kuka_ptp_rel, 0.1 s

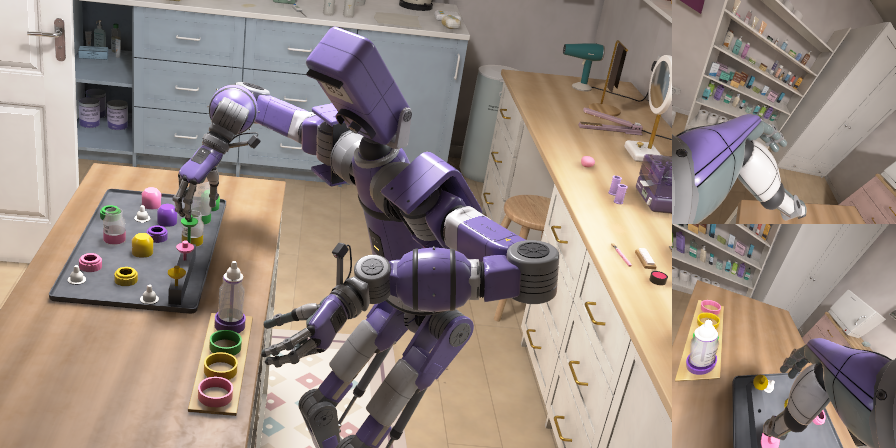R joints 110 77 -68 138 78 -73 41, 410 -204 217, 1 1 -100, 93 37 1, 70, tips 15 4 125, 24 89 126, 6 89 125, -10 41 66. L joints 77 99 -58 132 18 -49 159, 513 381 259, 82 -39 -42, -43 -90 0, 80, tips 15 1 124, 24 -94 126, 6 -94 125, -10 -40 66. Torso joints 439. Base. Camera 1128 1507 1155, -48 -75 -46, -86 49 10

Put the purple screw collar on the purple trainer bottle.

R: PTP_REL {A1 -1.65, A2 3.87, A3 -0.22, A4 -0.99, A5 0.17, A6 2.54, A7 -2.64}
R: GRIP(69.7)
L: GRIP(80.2)
